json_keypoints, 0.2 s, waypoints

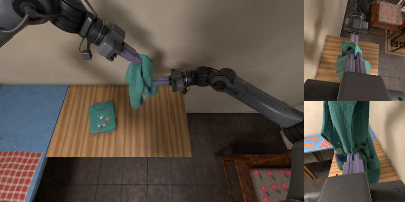R 521 -16 463, 0 98 -20, 100 0 0, 3. L 521 52 611, 0 -70 -71, -100 0 0, 4. Base. Head 0 66. Camera 220 0 925, 41 0 -91, 0 -100 0
{"right": {"points": [520.9, -133.8, 487.3, 509.1, -16.4, 462.8, 532.2, -16.3, 462.8]}, "left": {"points": [521.1, 136.2, 696.7, 509.1, 52.2, 611.0, 532.8, 52.2, 610.9]}, "base": [0.0, 0.0, 0.000], "head": [0.000, 1.150]}

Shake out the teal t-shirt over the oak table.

{"right": {"points": [521.1, -133.3, 485.4, 489.0, -16.1, 460.1, 552.1, -16.0, 459.7]}, "left": {"points": [521.2, 137.3, 697.7, 511.1, 52.7, 612.6, 531.1, 52.7, 612.5]}, "base": [-0.2, 0.2, 0.000]}
